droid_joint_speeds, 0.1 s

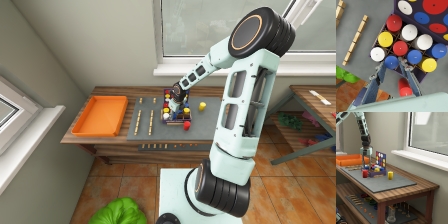R joints 19 40 34 118 -38 26 -4, 478 93 89, 10 10 -99, 71 -70 0, 43. Torso joints 347. Base. Head 0 52. Camera -5 135 737, 62 0 -78, 0 -100 0

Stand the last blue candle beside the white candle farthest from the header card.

[-0.02, 0.01, -0.01, 0.00, -0.02, -0.04, 0.01, 0.62, 0.000, 0.000, 0.000, 0.00, 0.00, 0.00]
